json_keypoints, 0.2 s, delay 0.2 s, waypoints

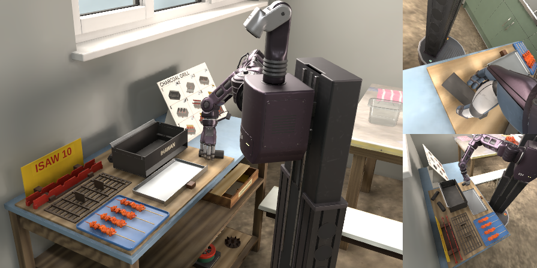R 99 -482 29, -6 -21 -98, 27 94 -22, 48, tips 13 9 104, 18 69 105, 3 70 105, -10 70 102, -23 71 92. Base. Camera 489 1067 844, -20 -89 -41, -98 21 2
{"arm": {"points": [106.3, -456.8, 146.3, 90.0, -513.8, 36.6, 108.2, -450.5, 21.8], "thumb": [12.6, 9.3, 104.5], "index": [17.6, 69.2, 105.4], "middle": [3.4, 69.6, 105.4], "ring": [-10.4, 70.3, 102.3], "little": [-22.8, 71.3, 91.8]}, "base": [0.0, 0.0, 0.000]}

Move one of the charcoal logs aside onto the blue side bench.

{"arm": {"points": [106.1, -456.9, 146.4, 94.1, -498.8, 33.2, 103.7, -465.7, 25.4], "thumb": [13.1, 21.0, 103.2], "index": [17.6, 58.1, 104.7], "middle": [3.4, 61.0, 104.6], "ring": [-10.5, 56.1, 102.4], "little": [-22.8, 58.3, 92.0]}, "base": [0.5, 0.1, 0.001]}
